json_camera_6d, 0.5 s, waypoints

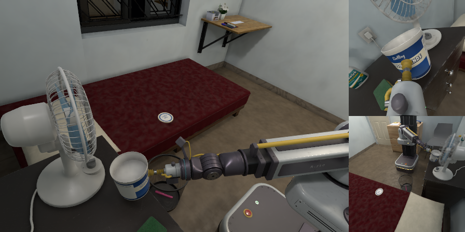R -80 174 634, -99 9 -7, -10 -43 90, 0. Camera 975, 14 -78 -62
{"arm": {"position": [-0.080, 0.174, 0.634], "rotation": [-0.047, -0.900, -0.434, -0.103, -0.428, 0.898], "gripper": 0.000}}

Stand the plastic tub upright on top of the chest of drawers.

{"arm": {"position": [-0.114, 0.202, 0.619], "rotation": [0.116, -0.903, -0.414, -0.179, -0.429, 0.886], "gripper": 0.000}}
